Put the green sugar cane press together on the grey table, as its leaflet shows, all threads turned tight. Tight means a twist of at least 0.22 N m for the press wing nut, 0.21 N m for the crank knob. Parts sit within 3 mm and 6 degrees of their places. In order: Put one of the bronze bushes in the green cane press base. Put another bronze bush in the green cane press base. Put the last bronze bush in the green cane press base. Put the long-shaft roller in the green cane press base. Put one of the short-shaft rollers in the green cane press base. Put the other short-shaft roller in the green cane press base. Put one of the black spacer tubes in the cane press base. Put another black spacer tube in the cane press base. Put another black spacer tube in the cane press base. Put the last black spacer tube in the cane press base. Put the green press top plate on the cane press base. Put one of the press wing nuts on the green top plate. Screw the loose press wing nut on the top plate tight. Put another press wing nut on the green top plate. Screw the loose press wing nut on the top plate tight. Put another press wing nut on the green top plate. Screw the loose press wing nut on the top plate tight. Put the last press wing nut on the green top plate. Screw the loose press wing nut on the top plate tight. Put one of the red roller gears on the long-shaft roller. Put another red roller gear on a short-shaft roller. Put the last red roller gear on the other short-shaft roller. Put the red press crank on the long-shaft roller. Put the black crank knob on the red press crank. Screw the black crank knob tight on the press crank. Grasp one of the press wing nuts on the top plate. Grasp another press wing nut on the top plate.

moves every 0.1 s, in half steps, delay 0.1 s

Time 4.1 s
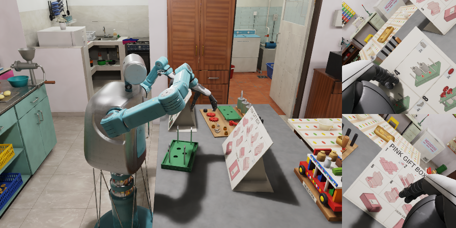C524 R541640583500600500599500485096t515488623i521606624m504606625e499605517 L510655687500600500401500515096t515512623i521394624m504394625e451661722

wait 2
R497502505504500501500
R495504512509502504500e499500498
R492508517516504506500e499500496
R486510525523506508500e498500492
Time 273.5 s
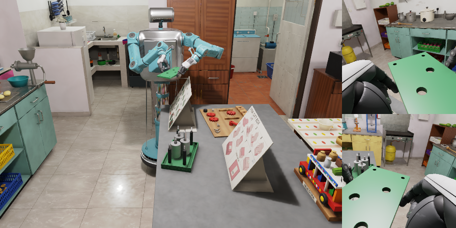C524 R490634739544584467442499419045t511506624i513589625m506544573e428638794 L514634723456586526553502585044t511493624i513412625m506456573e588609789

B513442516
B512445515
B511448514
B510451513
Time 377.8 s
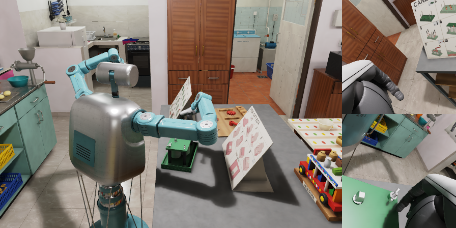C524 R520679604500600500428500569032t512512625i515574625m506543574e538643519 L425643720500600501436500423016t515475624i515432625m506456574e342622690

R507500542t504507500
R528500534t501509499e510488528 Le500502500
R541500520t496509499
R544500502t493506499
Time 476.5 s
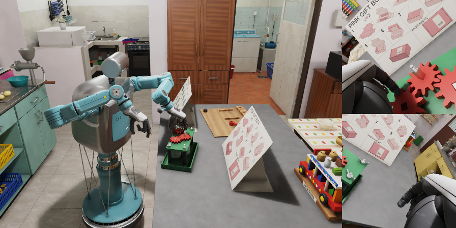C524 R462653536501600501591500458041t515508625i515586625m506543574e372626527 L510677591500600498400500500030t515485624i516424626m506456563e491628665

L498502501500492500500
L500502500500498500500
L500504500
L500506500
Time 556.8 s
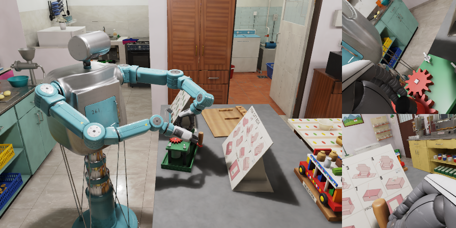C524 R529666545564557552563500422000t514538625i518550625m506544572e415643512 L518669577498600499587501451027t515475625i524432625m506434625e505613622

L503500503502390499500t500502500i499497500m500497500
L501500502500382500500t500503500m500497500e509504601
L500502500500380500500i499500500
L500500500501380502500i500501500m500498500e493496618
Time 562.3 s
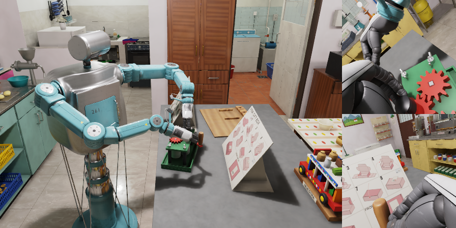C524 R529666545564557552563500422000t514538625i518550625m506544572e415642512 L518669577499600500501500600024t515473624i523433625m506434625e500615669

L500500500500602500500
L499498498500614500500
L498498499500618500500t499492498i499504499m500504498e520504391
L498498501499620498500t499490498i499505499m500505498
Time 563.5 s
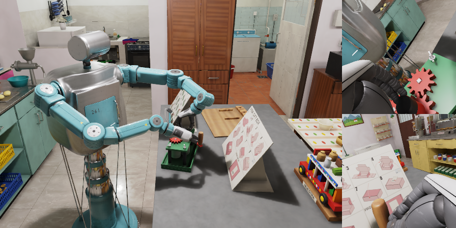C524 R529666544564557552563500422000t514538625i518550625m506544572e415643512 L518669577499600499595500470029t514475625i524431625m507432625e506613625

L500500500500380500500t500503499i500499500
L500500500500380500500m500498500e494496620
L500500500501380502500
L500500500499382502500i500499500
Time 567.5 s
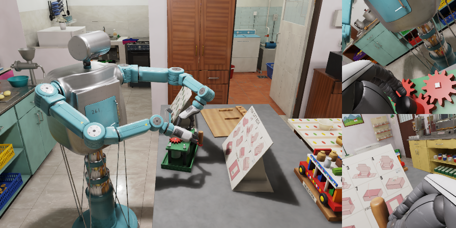C524 R529666545564557552563500422000t514538624i518550625m506544572e415643512 L518669577500600500590500543033t517477624i524429625m506429625e507614644

L501500502500386500500
L498500501499400502500t499501500i500499501
L498500499498412501500m501499500
L500500500500418500500
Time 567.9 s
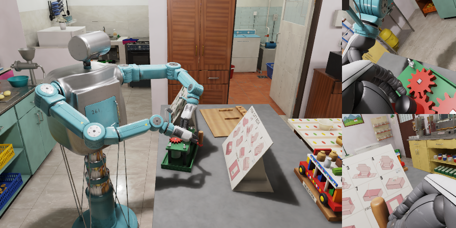C524 R529666545564557552563500422000t514538624i518550625m506544572e415643512 L518669577499600500529500596035t516478624i524428625m506428625e502612664

L500500500500420500500e490484524
L498500501500422500500
L498500499498420501500t500495500i500506500m500505500e497514505
L502500499498412501500e502540491
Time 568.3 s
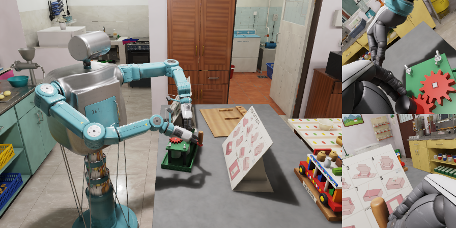C524 R529666545564557552563500422000t514538624i518550625m506544572e415643512 L518669577500600501471499596036t515479624i524428626m507427625e500609670

L504500499500406500500m500505500e510546468
L504500499500396500500t499500500m499500500
L502500499500392500500t500493499i499505499m500503499
L501498498499426498500t501485496i499508497m500506497
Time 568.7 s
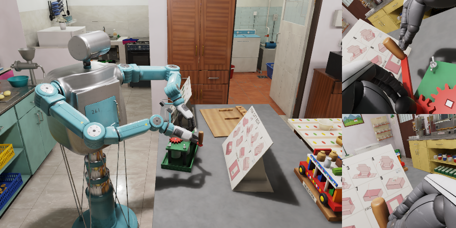C524 R529666545564557552563500422000t514538624i518550625m506544572e415643512 L518669577499600500416499555028t515475624i524433626m507432625e502617664

L502498499501470498500t503481495i499509497m500508497
L502498501t503484496i499507498m499505498
Lt503484495i499508498m499507498
Lt502484496m500506498
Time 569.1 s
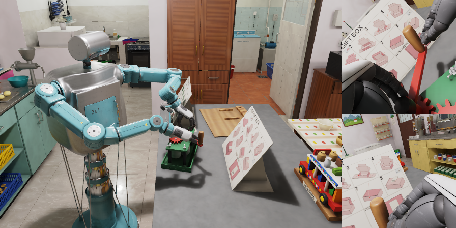C524 R529666545564557552563500422000t514538624i518550625m506544572e415643512 L518669577500600499403500524024t514473624i524435625m506434624e504619657

Lt502485496
Lt502486497i499507499m500505499
Lt502487497i499506499
Lt502488497m499504499
Lt502490498i499505499m500503499
Ri499502500 Lt502492499i499503499m500502500
Lt501494499m500501500
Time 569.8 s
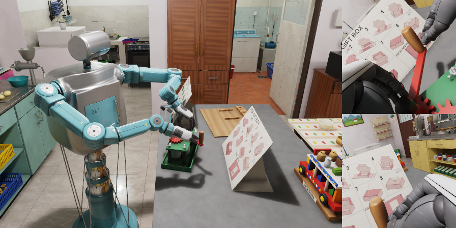C524 R529666545564557552563500422000t514538624i518550625m506544572e415643512 L518669577500600500403500524024t515474624i524435626m506434625e504619656

Lt501496499i499501499m500499500
Ri500502500
Lt501496499
Lt501494499i500502500m500502500
L502498499500508500500t502485496i499507498m500506498
L502498499500522500500t503474492i498512497m499511496
L502496499498542501500t504466487i498516495m499514494
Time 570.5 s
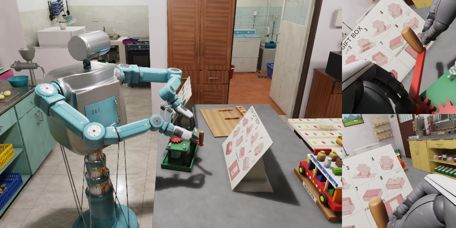C524 R529666545564557552563500422000t514538624i518550625m506544572e415643512 L518669577500600500404500527025t515475624i524435625m506434625e504619657

L502496499498560501500
L502496501500568500500t502466486i498517494
L502496499500570500500t501467487
L502496499498572501500m500513494
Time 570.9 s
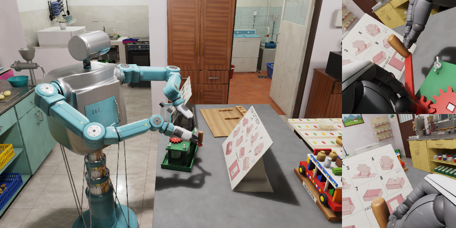C524 R529666545564557552563500422000t514538624i518550625m506544572e415643512 L518669577499600500421499561022t517473624i525436625m506436624e501618666

L502496499498572501500
L502496499498572499500
L502496499498572499500
L502496499498572501500e506490490
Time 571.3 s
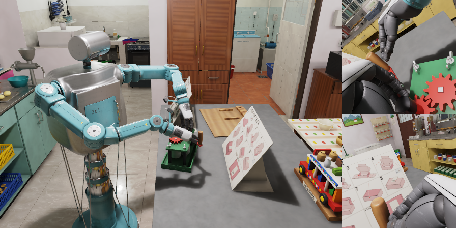C524 R529666545564557552563500422000t514538624i518550625m506544572e415643512 L518669577499600500463499593022t517473624i525436625m506436624e499616671

L502496499498572501500
L502496499498572499500
L501496498498572499500
L501496498500572500500t499467487
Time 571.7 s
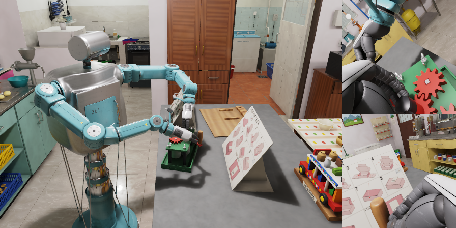C524 R529666545564557552563500422000t514538624i518550625m506544572e415643512 L518669577499600500514500599022t517473624i525436625m506436624e501616668

L501496498500572500500
L501496498498572501500
L502496499498572501500
L501496498499574498500
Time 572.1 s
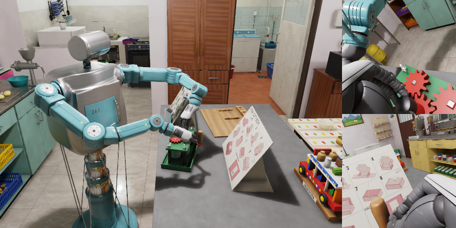C524 R529666545564557552563500422000t514538624i518550625m506544572e415643512 L518669577499600500561501579022t518472624i525436625m506436624e504619657

Ri500503500 L499496498499574498500t495468487
Ri500503500 L499494498498562501500e506490440
Rt500503498i500503500 L500494500500542500500
R501500502i500503500 L500500500500498500500t491468487m500512495
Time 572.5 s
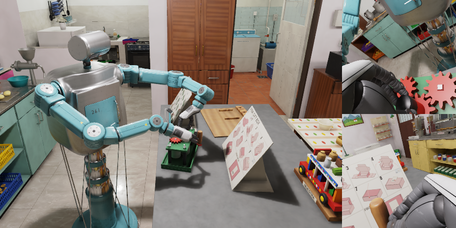C524 R529666544564557552563500422000t514538624i518549625m506544572e415643512 L519669577499600500591501540021t522472624i525434626m506437624e506619643

Ri500502500
Rt500504499i500501500m500500499 Lt490468486
Rt501504499m500500498 L500500500
Rm500500497
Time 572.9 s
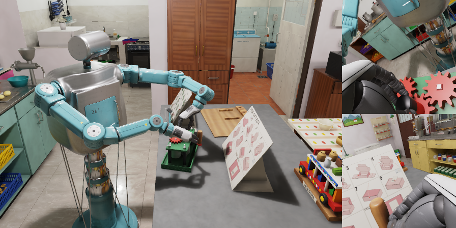C524 R529666544564557552563500422000t514538624i518550625m506544572e415643512 L519669577499600499591501542022t521472624i525434626m505436625e506619643

Lt495471489i497517494m500511495
R501500502i500501500 L500500500500482500500t495487496i498508498m500505498
L500500500500456500500t500501500i500499500m501500500
R498500501 L500496500500460500500m500499500
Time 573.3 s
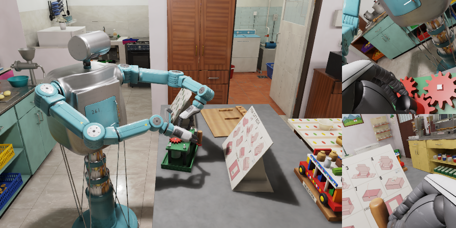C524 R529666544564557552563500422000t514538624i518549625m506544569e415643512 L519669577499600500588501547022t520472624i525434626m505436625e506619645

R492500494e494494487 L501494502500482500500t502501500i500498500m500499500
R483500484i500502500e487496477 L502482499t501501500i500498500m500499500
R475500478i500502500m500500499e481502470 L500470500t501503500i500496500m500498500
R471498477499500502500i500502500 L500462500500498500500t498509500i499491500m500491500
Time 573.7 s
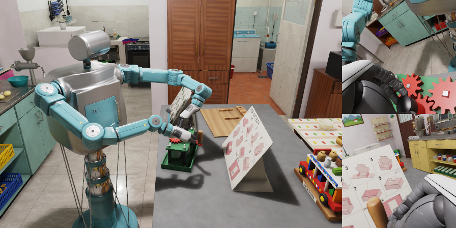C524 R527666543564557552563500422000t514538624i518549625m506544569e414642509 L519668577499600499578501562027t520474624i525431626m506433626e505618650

R468494474495498505500i500502500 L500460500t496509500m500491500
R459486464492496508500i500502500 L502458501500488500500
R445482451489496513500i500502500 L505456505500474500500t497503500i499499500m501497500
R429478439488496516500i500502500e454464430 L508462508500460500500
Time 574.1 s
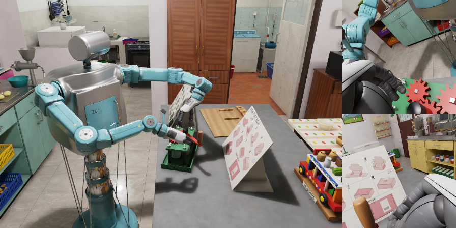C524 R519664537561561551564500423000t514538624i518549625m506544568e408642501 L519659577499600499576501565044t517483624i524423626m506424626e505615652

R418474429484494519500e444454424 L511474509500450500500t499500500i500501499
R413474424483494521500t500498500i500507502m500500501e437450428 L513480509500446500500t499505500i500495500m500494500
R410474423483494521500t500483501i499525504m500500504e432450436 L513482509500444500500t499507500i500492500m500492500
R410474423483494519500t500470501i498536502m500500506e428448441 L513482511500444500500i500493500
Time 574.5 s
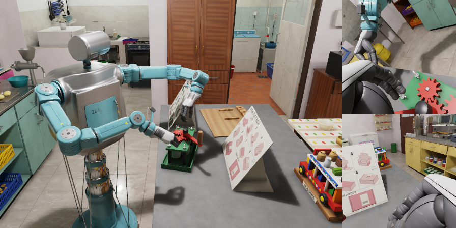C524 R502659522551573545566500425000t514538624i518550625m506544568e396633486 L521652579500600499549501587047t516484624i524423625m507422626e503612661

R410472423483494519500t500470500i498531501e426452450 L513480511500444500500
R412472423483492521500t500481499i498520497m500500503e426454458 L513480509500444500500
R412474423483492521500t501493499e426454466 L513480509500444500500
R412474423481494520500e426456473 L513480509500444500500
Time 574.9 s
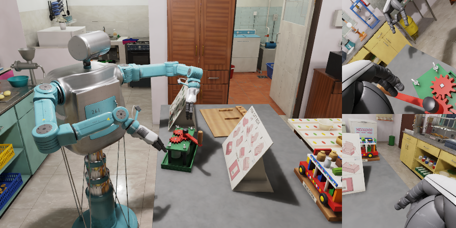C524 R482654505538585537570500428039t514508624i516582629m506543574e381623475 L524648581500600500509500600060t515490624i524416626m507416625e500610670

R411472425480494518500i500502498e421460478 L511480509500444500500
R411474425482494517500t500501500 L511482509500444500500
R413474424483494519500i500499500 L513482511500444500500
R413474424481494520500 L513480509500444500500
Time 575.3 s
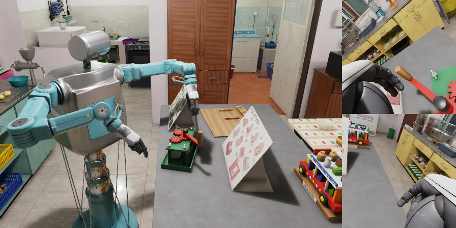C524 R463649488525594525573499431043t515507624i516586625m506543574e363615470 L527644583501600500467500594060t515490624i524416626m507416625e498608674

R413474424480494518500t500501500 L513480509500446500500
R413476426480494518500 L510484508500452500500
R416476428482494517500i499499500 L508486506500460500500
R427478437483496515500 L507490504500472500500
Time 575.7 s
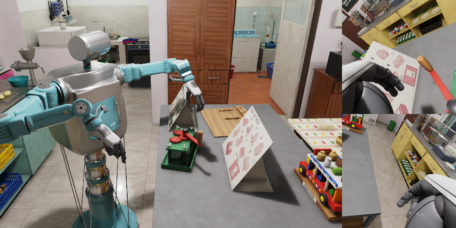C524 R443644471511599512576499435041t515508624i516585626m506543574e348610469 L529640585501600500433500575060t515490624i524416626m507416625e498606674

R438484449487496512500 L505494503500482500500
R456488462490498509500
R472492474493498506500 L500500500500498500500
R486496487 L500500500
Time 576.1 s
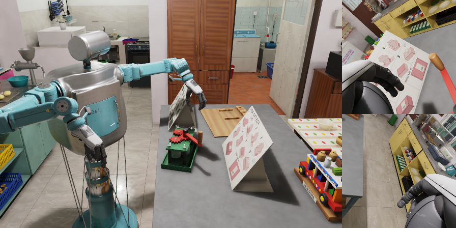C524 R429640459502600502578500437041t515508624i515585626m506543574e338608471 L530639586501600500423501564060t515490624i524416626m507416625e499606672

R495498495499500502500e496492501
R500500500
hold
hold
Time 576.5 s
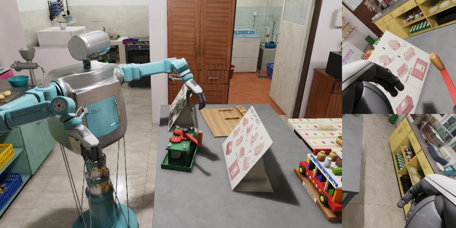C524 R427639458500600500578500438041t515508624i515585626m506543574e336607472 L530638586501600500423501564060t515490624i524416626m507416625e499606672

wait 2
Lt500504501i499495501m499507498
Lt500511501i496488501m498526486
Lt500517499i494482499m499537467
Lt500517498i494485498m500530458
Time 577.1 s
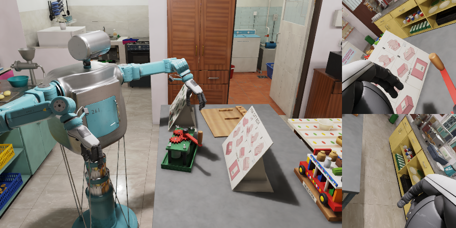C524 R427639458500600500578500438041t515508624i515585626m506543574e336607471 L530639586501600500423500564062t515495625i523410627m505425622e499606672

Li495491497m501516464
Lt500506499m501505480
Lm501501492
Lm501500497
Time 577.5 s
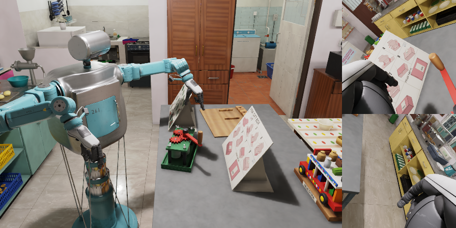C524 R427639458500600500578500438041t515508624i515585626m506543574e336607471 L530639586501600500423501564070t515511623i516398625m506456577e499606672

L498502494
L493506481
L486512464
L477520446501498502500e519494455
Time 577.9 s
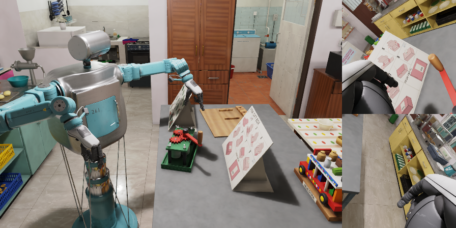C524 R427639458500600500578500438041t515508624i515585626m506543574e336607471 L530639584501600500423501564069t515512623i516399625m507456575e499606671

L470526429e523496440
L466530414
L461538405
L460546407
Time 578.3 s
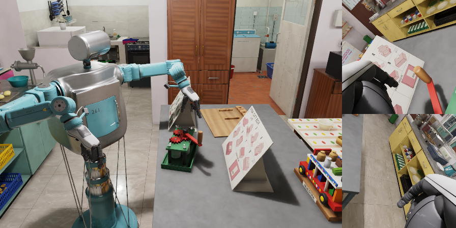C524 R427639458500600500578500438041t515508624i515585626m506543574e336607471 L524644570500600500422500563069t515512623i516399625m507456575e504606658

L465558418
L476578444498500501500
L485592469e500536471
L492586488
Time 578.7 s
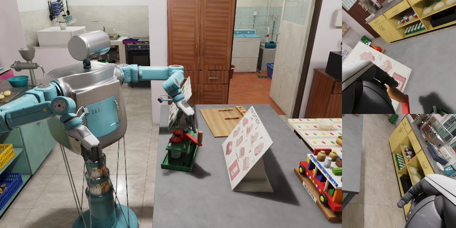C524 R427639457500600500578500438041t515508624i515585626m506543574e336607471 L517657553499600500422499563069t515512623i516399625m507456575e507612641

L498566494t500492501i499503500
L498544499t500487501i499508500
L498526501t500485501i500510500
L500512500t500488500
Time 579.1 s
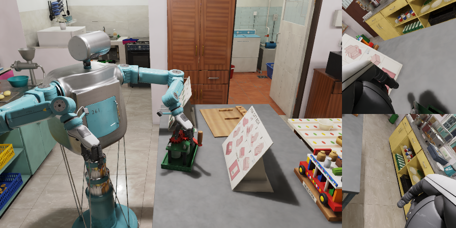C524 R427639458500600500578500438041t515508624i515585626m506543574e336607471 L515672550499600500422499563060t515505624i515403626m507456575e506618639

Lt500488500i500508499
Lt500487500i500510500
Lt500487500i500511500
Lt500489500i500512500
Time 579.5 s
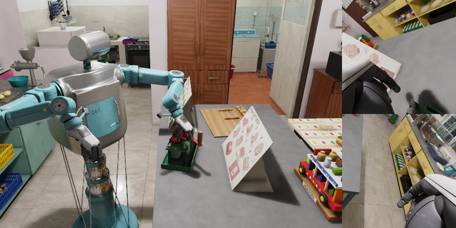C524 R427639458500600500578500438041t515508624i515585626m506543574e336607471 L515674550499600500422500563039t515490624i515415625m507456575e506619639

Lt500491500i500512500
Lt500492500i500512500
Lt500491500
Lt500497500i500506500
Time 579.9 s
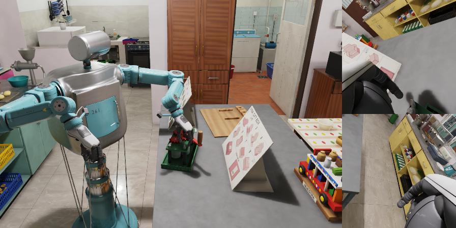C524 R427639458500600500578500438041t515508624i515585626m506543574e336607471 L515674550499600500422500563020t515478625i515429626m507456574e506619639

Lt500496500i500504500
Lt500498499i500504499
Lt500499500i500502500
L501502502500498500500t500497499i500504499
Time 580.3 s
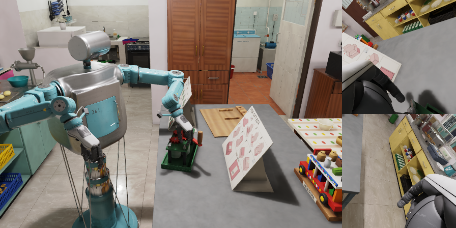C524 R427639458500600500578500438041t515508624i515585626m506543574e336607471 L515674550499600500422500563011t515472624i515436625m507456574e506619639

L501504502500496500500t501492498i501509498m500500497
L501502502500494500500t500501500i500499500m499500500
L500500500500494500500t500501501
L500500500500496500500
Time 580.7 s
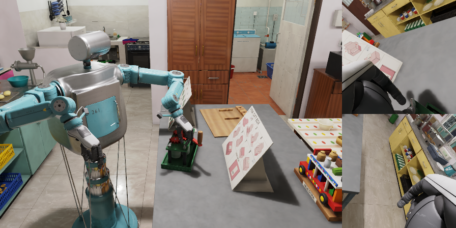C524 R427639458500600500578500438041t515508624i515585626m506543574e336607471 L516674551499600500420500560006t515469623i516440625m506456573e506619639

hold
hold
L502506499500502500500
L502512499500504500500
L500514500500504500500
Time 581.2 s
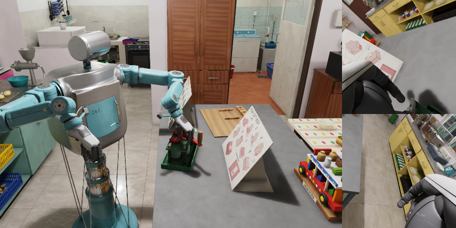C524 R427639458500600500578500438041t515508624i515585626m506543574e336607471 L516675551499600500420500560009t515471625i516437625m506456574e506619639

L500514500500504500500
L500512500500504500500
L500510500500508500500
L500506500500524500500
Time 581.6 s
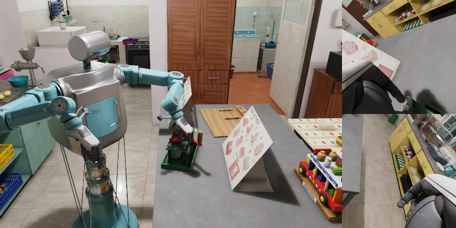C524 R427639458500600500578500438041t515508624i515585626m506543574e336607471 L516678551499600500422500562009t515470625i516437625m506456575e506621639

L500502500500542500500
L500500500500550500500
L500500500500550500500e501484518
L500500500500550500500
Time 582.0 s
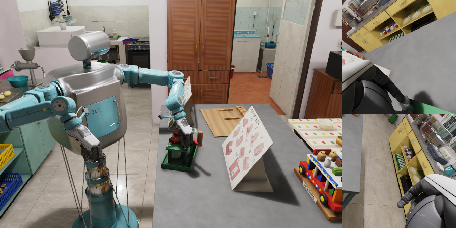C524 R427639458500600500578500438041t515508624i515585626m506543574e336607471 L516678551499600500441499581010t516471625i515436625m506456575e506620643

L500500500501552502500
L500500500499552502500t496499500i500501500
L498500499498552501500t494499499
L496500499499554498500t490499499i500503499
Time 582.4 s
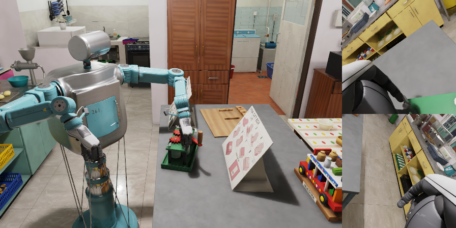C524 R427639458500600500578500438041t515508624i515585626m506543574e336607471 L516678551499600500474499597011t522471625i515434626m506456575e506617645

L495500497500552500500
L493500498500542500500t487499499i501504499
L498500501500484500500t486499499i501504499
Lt484499499i501504499
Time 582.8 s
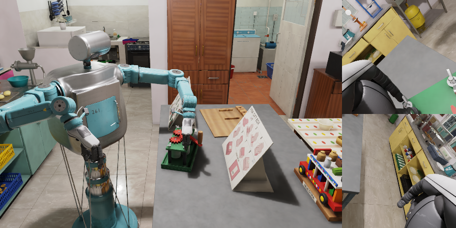C524 R427639458500600500578500438041t515508624i515585626m506543574e336607471 L517678551499600500507500600011t525471624i515434626m506456575e506619644

Lt483498499i501504499
Lt483498498
Lt482498498i501505499
Lt491497499
